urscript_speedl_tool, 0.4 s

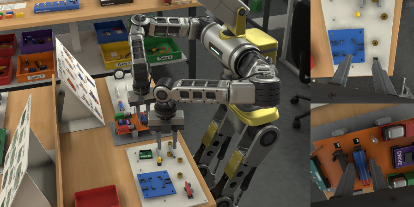R -90 895 1348, 0 100 0, -97 0 -24, 27. L 1 798 1031, 0 100 0, 100 0 -2, 38. Base. Camera 948, -2 53 85, 100 5 0

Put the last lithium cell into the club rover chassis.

speedl(in_tool([0.000, 0.000, -0.012, 0.00, 0.00, 0.00]), a=5) # right
rq_move(182) # right
speedl(in_tool([0.000, 0.000, 0.000, 0.00, 0.00, 0.00]), a=5) # left
rq_move(167) # left
set_base([0.000, 0.000, 0.000])
